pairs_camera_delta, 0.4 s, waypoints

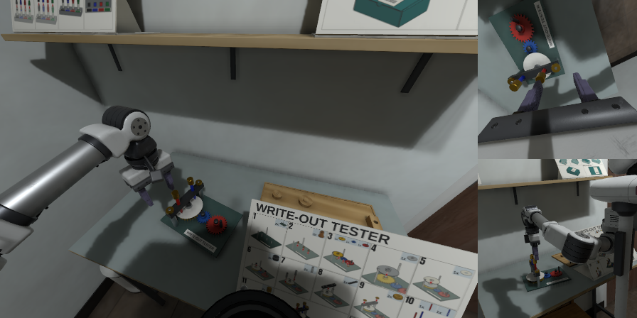R -230 100 478, 0 78 63, -58 51 -63, 60. Base. Camera 1474, 0 -78 -62

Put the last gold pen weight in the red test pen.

position x=-28 y=+15 z=-51 rotation rx=-0.2 ry=+0.1 rz=-0.2 | base forward=+0 left=+0 turn_left=+0.0
